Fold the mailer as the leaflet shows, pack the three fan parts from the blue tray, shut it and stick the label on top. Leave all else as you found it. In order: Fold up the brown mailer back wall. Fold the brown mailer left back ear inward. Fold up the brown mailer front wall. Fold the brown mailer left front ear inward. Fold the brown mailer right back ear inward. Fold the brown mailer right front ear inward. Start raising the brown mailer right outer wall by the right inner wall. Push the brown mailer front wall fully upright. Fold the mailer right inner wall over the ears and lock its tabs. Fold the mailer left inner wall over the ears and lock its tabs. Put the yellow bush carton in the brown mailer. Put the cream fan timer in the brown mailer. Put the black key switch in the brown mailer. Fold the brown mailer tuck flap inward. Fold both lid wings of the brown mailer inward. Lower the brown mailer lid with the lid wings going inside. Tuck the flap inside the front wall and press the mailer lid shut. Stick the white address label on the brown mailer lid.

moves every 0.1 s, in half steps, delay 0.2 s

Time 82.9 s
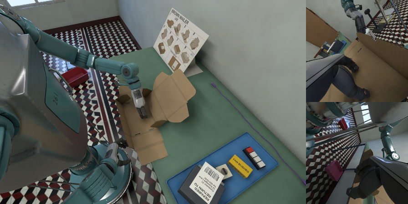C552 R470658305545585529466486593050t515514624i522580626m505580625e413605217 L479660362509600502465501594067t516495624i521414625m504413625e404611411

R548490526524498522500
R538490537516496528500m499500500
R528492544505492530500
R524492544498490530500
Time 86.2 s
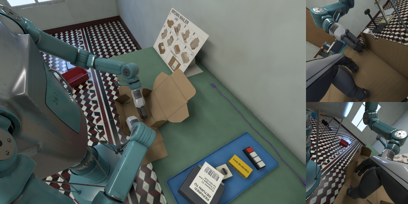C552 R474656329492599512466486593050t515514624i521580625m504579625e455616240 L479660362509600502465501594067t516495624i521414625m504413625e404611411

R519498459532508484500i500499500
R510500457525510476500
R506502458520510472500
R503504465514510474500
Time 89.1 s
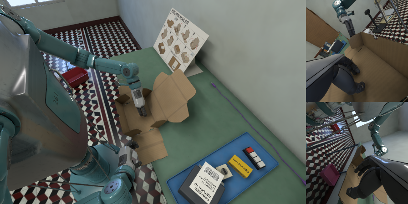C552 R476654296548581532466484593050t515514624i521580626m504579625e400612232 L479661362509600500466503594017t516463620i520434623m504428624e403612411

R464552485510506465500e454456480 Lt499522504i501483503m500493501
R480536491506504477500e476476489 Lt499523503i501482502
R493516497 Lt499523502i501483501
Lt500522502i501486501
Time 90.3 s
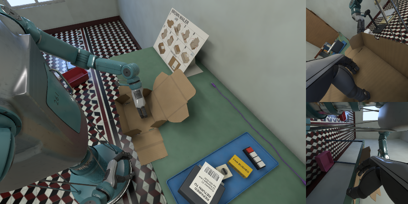C552 R470662292567566534466486593050t515514624i521580626m504579625e389603229 L479660362509600501466502594065t515500624i521420625m504421625e404611411

R503498501498500501500 L498504501t501491500
R504492499498500504500 L498508501t500489500
R507486500497498507500 L497512502t500488500
R510482501497498509500 L495518503498500501500t501487500
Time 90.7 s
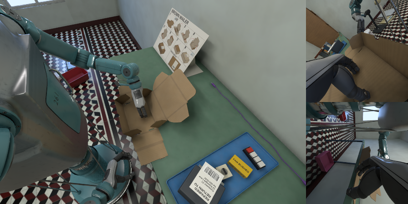C552 R471662292567566534466486593050t515514624i521580626m504579625e390603228 L479660362509600501466502594061t515497624i521421625m504421625e404611411

R507490500 L495522503t501486500
R491520497503502491500 Lt501484500
R482550495508504476500e474500522 Lt501483500
R496568498508504476500e492516529 L496522501t501482500
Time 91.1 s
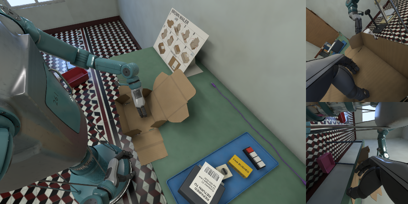C552 R472659292564569534466486593050t515514624i521580626m504579625e391603227 L479660363509600501465502594059t515494624i521419625m504421625e403611412

R520564506505502482500e517536534 Lt502481500i500504501
R546540515503502491500 Lt502480499
R556514521 Lt502479498i500505500
R554492517502500499500 Lt502480498
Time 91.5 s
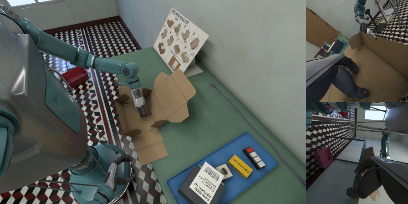C552 R474672293575556535466486593050t515514624i521580626m504579625e392608233 L479660363509600502465502594055t514490625i521419626m504421625e403611412

R541476512504498502500e527512497 Li500505500
R524460508507498510500e517500486 Lt503485498i500505500
R515454505509498518500
R511456502512496526500 Lt503490499i501505500
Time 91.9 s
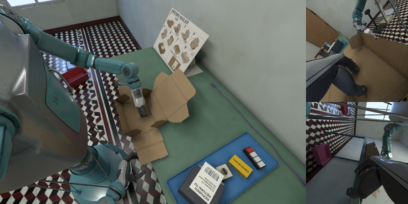C552 R482668296573557538466483592050t515514624i521580626m504579625e399611232 L479660363509600501465502594046t515481624i521419626m504421625e403611412

R510462505515492533500 Lt502493500
R511466510515490538500 Lt502495500i501505499
R513468513515490538500 Lt502497500
R514472515512488537500 Lt502499500
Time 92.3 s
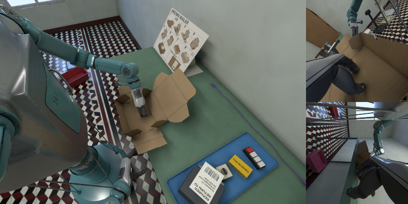C552 R483660297557567547467467588050t515514624i521580626m505579625e407610225 L479660363510600501465503594041t515477624i521421626m504421625e403611412

R516474518511486536500 Lt502501501
R519476521511484536500 Lt502503501i500501500
R517478522511484536500m499501500 Lt502504502i500500501
R518478524510482537500 Lt502506502i500499501
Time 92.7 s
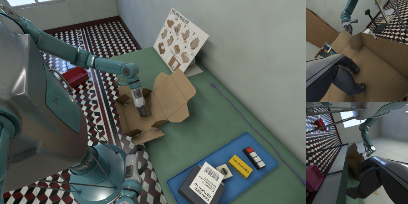C552 R485655301537574556469453583050t515514624i521580626m504579625e421610222 L479660362509600501466502594040t515478623i522424625m504421625e403611412

R517476530511482536500m500501500 Lt502507502i500498501
R515476538512480533500 Lt502508501i500496500
R511476543512478533500 Lt502509501
R511476546511478531500m500501500 Lt503510501i499496500
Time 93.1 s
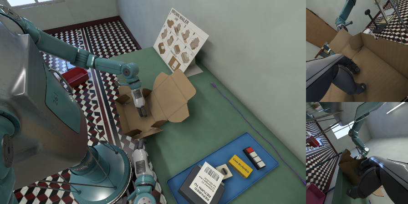C552 R487649308506575566473438573050t515514624i521580626m504579625e435613225 L479660362509600501466502594041t515479624i521424626m504421625e403611411

R508476549511480528500 Lt503511501i499497500
R504478557511484524500 Lt503512501i500499500
R497480562506486517500 Lt503513501
R491484563498490508500m500502500 Lt503514501
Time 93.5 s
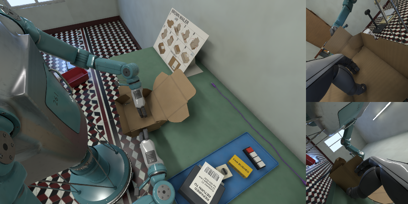C552 R488644318481568571477427564050t515514624i521580626m504579625e447616234 L479660362510600501466502594045t515480624i521420625m504421625e404611411

R491490549492494503500m501500500 Lt503515501
R503494505m500499500 Lt503515501
R515496464i500502500m500499500 Lt503516501
R520496439499502498500e504480462 Lt503517501
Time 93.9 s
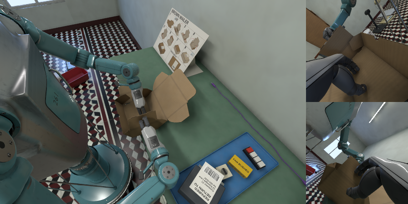C552 R486642327475569568476427564050t515514624i521578625m504580625e451616238 L479660362510600501466502594046t515481624i521420625m504421625e404611411

R510498431495502496500i500502500 Lt503517500
R485500433487502487500i500501500 Lt503518500
R459504441479502478500i500499500
R441508450473500473500i500499500 Lt503518500
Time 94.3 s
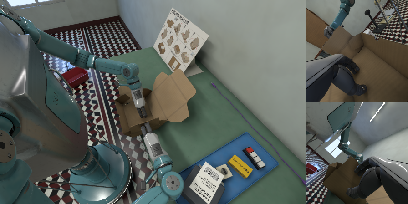C552 R488641314477571567476429567050t515514624i521580625m504579625e449612228 L479660361510600501466502594047t515482624i521420625m504421625e404611411

R431510464473498473500 Lt503519500
R423512484471494474500 Lt503519500
R420512497470490476500 Lt503519500
R428510504474490479500
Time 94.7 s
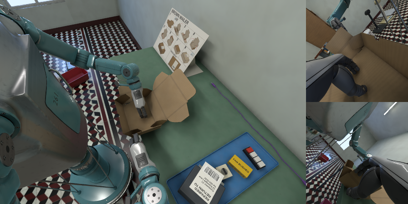C552 R474644303494587550462452579050t515514624i521579625m504579625e439603214 L479660361510600501466502594050t515486624i521420625m504421625e404611411

R443508504480492484500
R471504502489496490500 Lt503508500
Lt502504500
R501500502 Lt501501500
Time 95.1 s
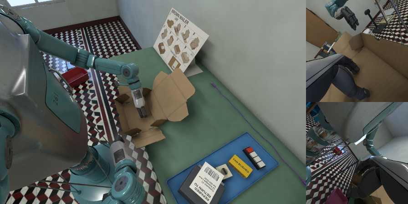C552 R463645303503593537453469582050t515514624i521579625m504579625e437598209 L479660362509600502466502594060t516496624i521421625m504421625e404611411

Lt501498500
Lt501496500i500501500
Lt500494501
L494518509t500499500i500495500m500494500
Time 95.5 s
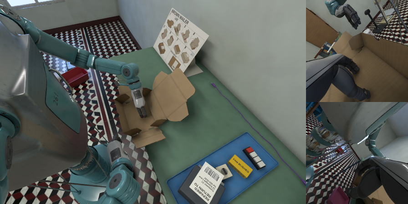C552 R462645303503593536452470583050t515514624i521579625m504579625e437598209 L479660362509600501466502594061t516496624i521420625m504421625e404611411

R502502503 L489502519i500494500
R496504512499502498500 L486480530496498501500t500499500i500494500m500495500
R482512538494504494500 L486448530493494504500
R468520564490506488500 L488418522492490510500t499498500i500501500
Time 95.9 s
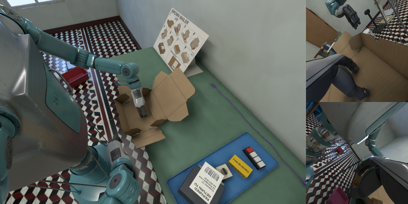C552 R463646304503593536453470583050t515514624i521579625m504579625e437599210 L478660364508600502465501594064t516494624i521415625m504416625e402611414

R457526585486508483500e474570567 L489402512489484517500
R452528598487510480500e453582593 L492404510486480519500
R452528605486512478500e441582610 L495432510480478518500
R454526606485510481500e439570619 L500462514475476516500
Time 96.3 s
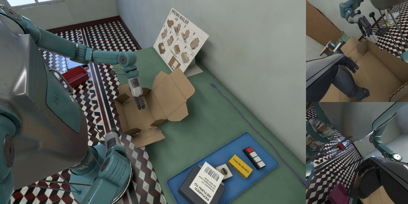C552 R456650318513595529454480587050t515514624i521579625m504579625e431612223 L475643368501600495457504590063t515493624i521414625m504415625e402607419

R460522607487508484500e448554622 L504486517471476514500
R468516604492506488500e461540616 L506498517470476512500
R476508599e489528598 L505504518472476511500
R484502582e521518572 L505504518472474511500
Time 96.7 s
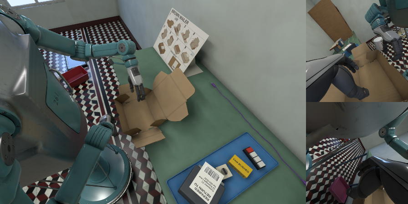C552 R446655342527594518459494591050t515514624i521579625m504579625e421624248 L475635371492596474440516578063t515492624i521415625m504415625e399607420

R492502550e531508540 L508502519470474510500
R497502521e523502514 L505504518470476510500
L504504517472476511500
L504504517472476511500
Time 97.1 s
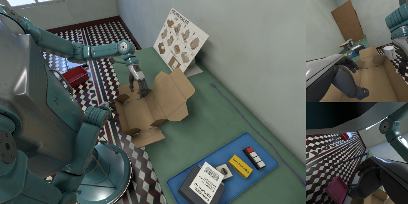C552 R444656354528594518459495591050t515514624i521579625m504579625e425626258 L476635374491588453425526561063t515492624i521415625m504415625e394610420

R502502499 L505504518472476511500
L505504518469474511500
L504504517469474511500
R500500500 L504504517470476510500
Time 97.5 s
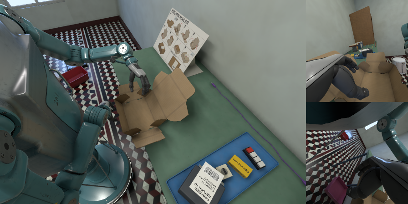C552 R444656354528594518459495591050t515514624i521579625m504579625e425626257 L477635377494577436415530544063t515492624i521415625m504415625e389613418

L504504517472476511500
L503504515472476511500
L503504515472474511500
L503504515470476510500
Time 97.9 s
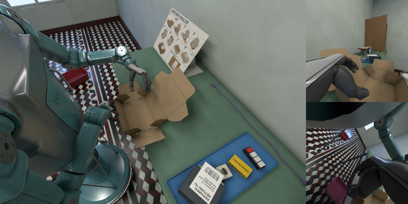C552 R444656354528594518459495591050t515514624i521579625m504579625e425626257 L478635380501561421407530521063t515492624i521415625m504415625e385616414

L503504515470476510500
L503504515472476511500
L501504516470474512500
L503504515469474511500
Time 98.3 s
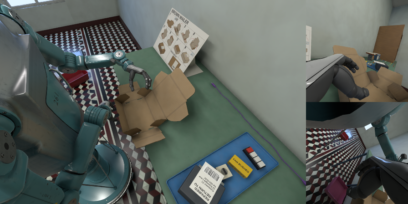C552 R444656354528594518459495591050t515514624i521579625m504579625e425626257 L479635382513543411403525498063t515492624i521415625m504415625e380618410

L502504513470476510500
L503506512473476510500
L502510511475478509500
L502518503479482509500
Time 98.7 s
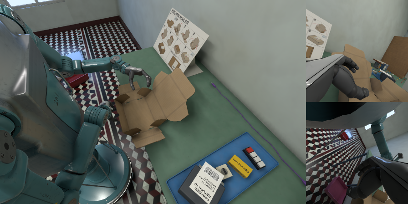C552 R444656354528594518459495591050t515514624i521579625m504579625e425626257 L480635385526525407404514477063t515492624i521415625m504415625e375621405

L503530498489490505500
L503534493
L501522494
L501506497500500500500
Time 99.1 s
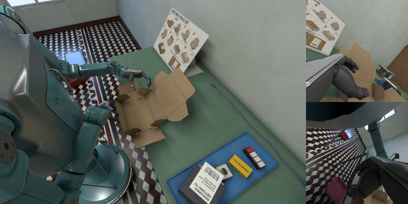C552 R444656354528594518459495591050t515514624i521579625m504579625e425626257 L481641386535515408406506465063t515492624i521415625m504415625e375623400

L500500500
hold
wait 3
R499498498
hold
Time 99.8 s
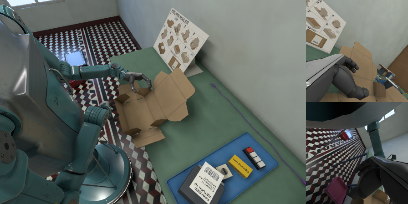C552 R444656354528594518459495591050t515514624i521579625m504579625e425626257 L481641386535515408406506465063t515492624i521415625m504415625e375623400

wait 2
Lt500496500i500504500m500504500
Lt500495500i500505500m500505500
Lt500495500i500505500m500505500
Lt500496500m500501500
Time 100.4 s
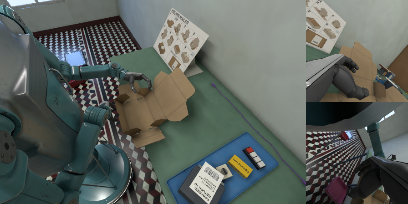C552 R444655354528594518459495591050t515514624i521579625m504579625e425626257 L481641386535515408406506465057t515490624i521418625m504418625e375623400

Lt499500500i500501500m500501500
Lt500498500i500502500m500501500
R501500502 L500504500498500504500t500492499i500506499m500504499
R505496504e514500503 L501514502494500516500t500499500i501500500m500500499
R510494505e525500505 L499520503491500523500i500498500m500499500
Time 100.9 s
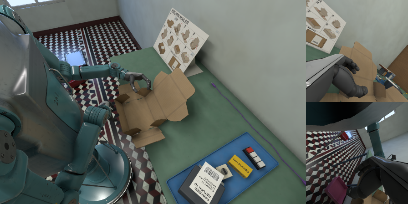C552 R444655354528594518459495591050t515514624i521579625m504579625e425626257 L481641386535515408406506465051t515486624i521421625m504420625e375623400

R513492506498500501500e533500507 L492518498494500516500
R514490507498500504500e535500510 L481510493
R516488506497498507500e536500512 L471506488501500497500m500501500
R516488506497498507500e538500511 L466502489503500493500
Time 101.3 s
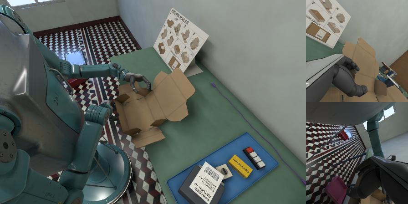C552 R446654355528594517459495591050t515514624i521579625m504579625e431626259 L480645385533515407406494465050t515485624i521421625m504420625e373622402

R518490505497500507500e538498511 L465500487
R516490506497500507500e535496510 L465502487m499502500
R519492507495500508500 L465508487498500504500
R519492507497500509500 L466512489497500507500m498503500
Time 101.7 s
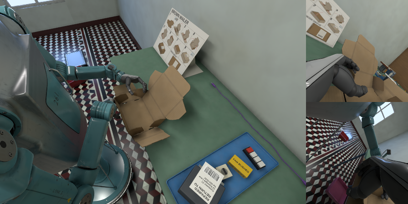C552 R449652356523596516459495591050t515514624i521579625m504579625e439626261 L473644383534515407406498465051t515486624i521421625m505419625e366623400

R517494508498502508500 L470516491498502508500m498504500
R514494507499502506500 L475522490499502506500
R512494507m498503501 L483526492501500494500m497504500
L491526494505500485500t498504500m496503500
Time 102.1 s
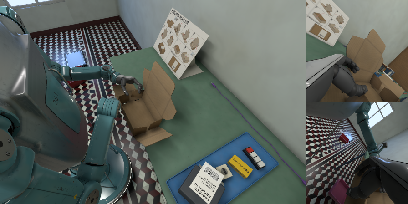C552 R451651357517598513459495591049t515514624i521579625m505577625e442625264 L468644381534515407406497465048t516483624i521421625m507420625e361622399

Rm497504501 L496528498507500481500m495502500
R508500495500496500500m497504501 L497526499506500484500t496504500m495501500
R508502464496484505500 L498522501503500491500t495504500m495500500
R510506431495474508500 Lm495500500
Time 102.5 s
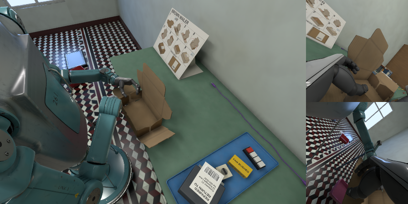C552 R452650357516598513459495591050t515514624i521579625m504579626e443625264 L466646380536514408407511465048t518484624i521421625m507423625e363624393

R512508411497474509500m500500499 Lt493503500m495499500
R518508407503480508500m501499499 L500518500t492503500m494499500
R527506402513492506500m502498499e497466385 Lt491503500
R535506396522502505500e480452370 Lm494500499
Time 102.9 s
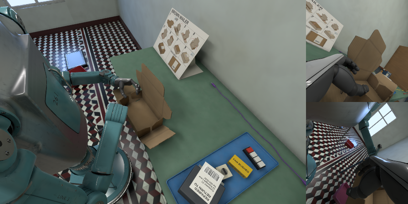C552 R454651340509599513443494582051t515514624i521579625m503581625e449621249 L466646380537514408408516466050t519486625i521421625m506422625e363624392

R539506391525506505500e473438367 Lt491502499m494500499
R542506392525508503500e474426379 Lt491501499
R540506393525508503500e462428398 Lt490502499m494500500
R539504398524508504500e459436422
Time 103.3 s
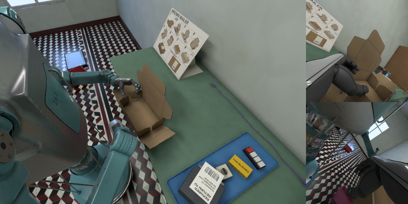C552 R462652318506595530446478581050t515514624i521579625m504579625e445609222 L466646380537514408408517466051t517486625i521421625m504421625e363624392

R534504416521506503500 Lt490501499m495500501
R526504440514504500500
R512502471507502500500 Lt490501499
R505502492
